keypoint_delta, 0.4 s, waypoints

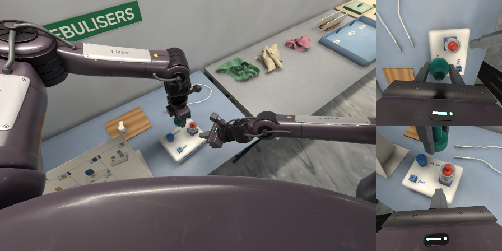R 63 600 277, -58 77 27, 42 0 91, 0. L -38 550 330, 0 100 -1, 50 -1 -86, 50. Base. Camera 1528, 0 88 48, 100 0 0

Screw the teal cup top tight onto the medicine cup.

R500500500 L556499494505500515500500487 B500500500
